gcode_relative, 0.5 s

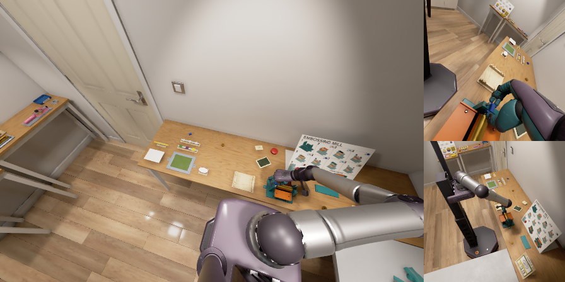R 395 -135 916, -1 -2 -100, -2 100 -2, 21, tips 16 29 124, 23 65 125, 6 65 125, -10 43 56, -22 42 51. Base. Camera 10 171 1823, 53 16 -83, 28 -96 0

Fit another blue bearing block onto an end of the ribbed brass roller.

G91 G1 X-0.2 Y-0.1 Z0.4 A0.0 B0.0 C0.0 S28.5
M100 (thumb) -0.8 -11.2 2.1
M100 (index) 0.2 7.3 1.1
M100 (middle) 0.6 7.2 1.2
M100 (ring) 0.2 -1.3 2.1
